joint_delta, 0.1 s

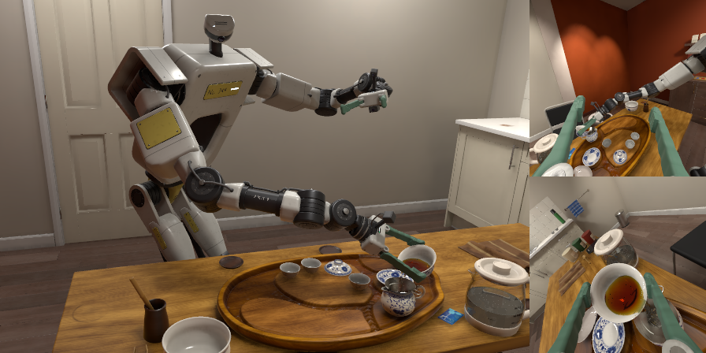R joints 73 18 -39 57 -24 -18 -114, 885 -171 170, 79 40 -47, 23 -90 -37, 100. L joints 86 51 -43 96 -46 43 -131, 603 158 516, 4 -100 -7, -97 -2 -25, 124. Torso joints 468. Camera 1026 -1272 711, -46 84 -30, 87 49 2

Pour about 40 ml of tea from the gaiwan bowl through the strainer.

R497501503502503507501491 L500500500501500500500500
